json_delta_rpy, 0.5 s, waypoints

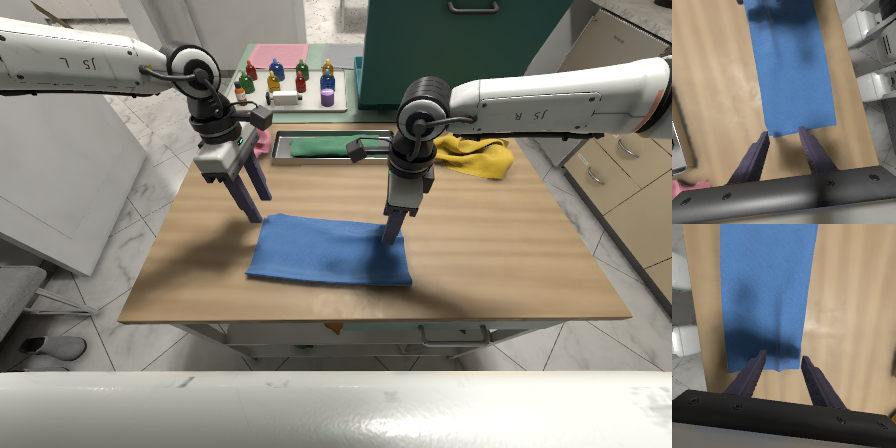R 445 -113 872, 0 0 -100, 99 -16 0, 64. L 475 160 898, -10 -13 -99, -99 13 8, 54. Base. Head 0 55. Camera 142 0 1309, 57 0 -82, 0 -100 0

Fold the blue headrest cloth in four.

{"right": {"position": {"x": 7.9, "y": 18.5, "z": 7.3}, "rotation": {"roll": -0.1, "pitch": 0.1, "yaw": -22.3}, "grip": 0.52}, "left": {"position": {"x": -50.6, "y": -20.9, "z": 0.6}, "rotation": {"roll": 2.7, "pitch": -8.7, "yaw": -22.9}, "grip": 0.45}}
